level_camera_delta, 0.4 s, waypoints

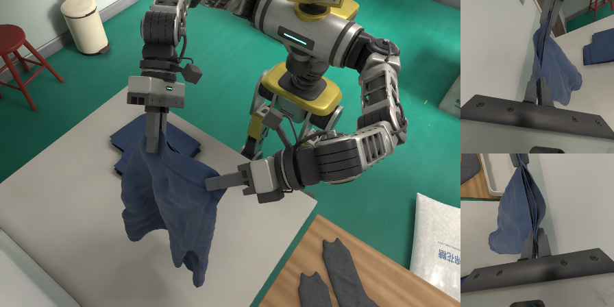R -130 519 372, -7 66 -75, -43 -69 -58, 6. L -17 516 292, -87 48 8, 44 69 57, 5. Base. Camera 1052, 2 82 57, 100 -2 0

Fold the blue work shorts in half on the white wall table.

R476539471495501506499 L480540469494499504495 B500500500
